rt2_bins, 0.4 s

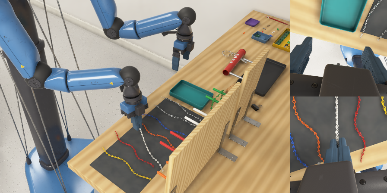R 482 0 934, 19 -4 -98, -31 -95 -2, 5. L 469 372 1018, 0 0 -100, 0 -100 0, 94. Camera 918 -671 1797, -39 64 -66, 84 54 3

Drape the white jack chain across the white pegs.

0 157 125 190 114 83 150 255 128 128 128 128 128 128 0
